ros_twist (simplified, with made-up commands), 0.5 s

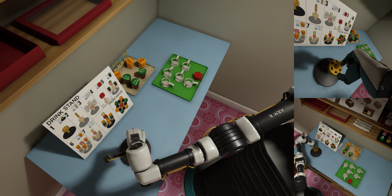R 607 -276 985, 1 0 -100, -7 -100 0, 16, tips 14 20 124, 17 59 122, 7 44 74, -10 40 65, -21 39 59. Base. Camera 610 -33 1745, -14 -52 -84, -97 26 0

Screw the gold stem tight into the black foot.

twist: {linear: {x: 0.001, y: -0.013, z: -0.003}, angular: {x: -0.01, y: 0.00, z: 0.57}}
gripper: {position: 0.036}
thumb: {thumb_x: 0.000, thumb_y: 0.002, thumb_z: 0.000}
index: {index_x: -0.005, index_y: 0.014, index_z: -0.002}
middle: {middle_x: 0.000, middle_y: 0.000, middle_z: 0.000}
ring: {ring_x: 0.000, ring_y: 0.000, ring_z: 0.000}
little: {little_x: 0.000, little_y: 0.000, little_z: 0.000}
cmd_vel: {linear: {x: 0.000, y: 0.000}, angular: {z: -0.005}}
